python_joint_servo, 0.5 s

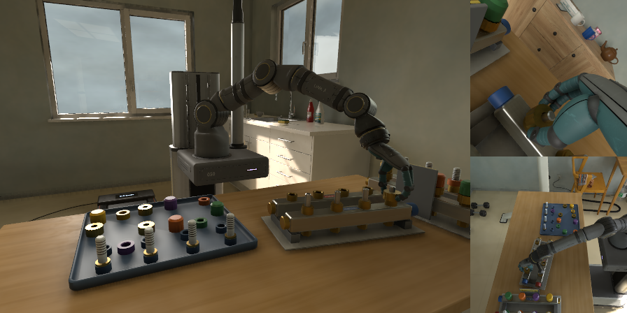R joints -39 55 -25 61 5 33 29, 639 241 91, 0 1 -100, 100 -2 0, 29, tips 14 17 105, 21 58 106, 6 59 105. Torso joints 573. Base. Camera 1050 -328 307, -90 39 -21, 39 92 0
arm.servo_j([-0.680, 0.965, -0.434, 1.067, 0.079, 0.582, 0.497])
arm.gripper.move(0.029)
arm.move_thumb(0.014, 0.017, 0.105)
arm.move_index(0.021, 0.058, 0.106)
arm.move_middle(0.006, 0.059, 0.105)
torso.move(0.573)
base.move(0.000, 0.000, 0.000)

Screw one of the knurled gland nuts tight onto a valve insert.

arm.servo_j([-0.748, 1.009, -0.535, 1.033, 0.063, 0.644, 0.679])
arm.gripper.move(0.014)
arm.move_thumb(0.015, 0.035, 0.101)
arm.move_index(0.019, 0.048, 0.103)
arm.move_middle(0.005, 0.050, 0.102)
